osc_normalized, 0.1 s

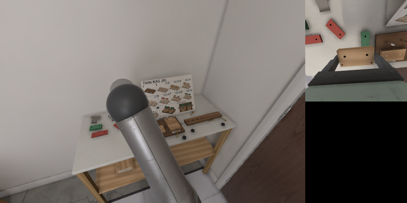R 583 90 111, 0 0 -100, -4 -100 0, 103. Base. Camera 16 123 678, 77 -25 -59, -31 -95 0

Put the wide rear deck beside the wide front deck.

[0.004, -0.142, 0.002, -0.005, 0.001, 0.006, -0.67, 0.000, 0.000, 0.000]
